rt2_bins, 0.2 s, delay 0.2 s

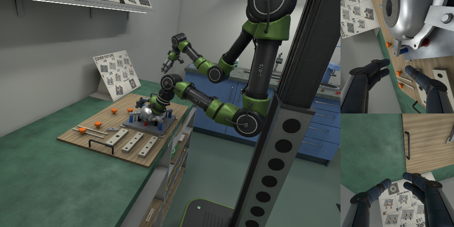R 593 -435 203, 38 14 -92, 7 98 18, 24, tips 0 -21 145, 12 20 147, -12 20 147. L 522 108 122, 79 -27 -55, -44 39 -81, 32, tips 0 25 145, 12 -24 146, -12 -24 146. Base. Camera 142 983 560, 23 -88 -41, -94 -31 12

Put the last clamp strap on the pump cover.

0 128 128 128 128 128 128 206 128 128 128 128 128 128 128 128 128 137 133 128 97 137 171 191 128 128 128 128 128 128 128 128 128 128 128 128
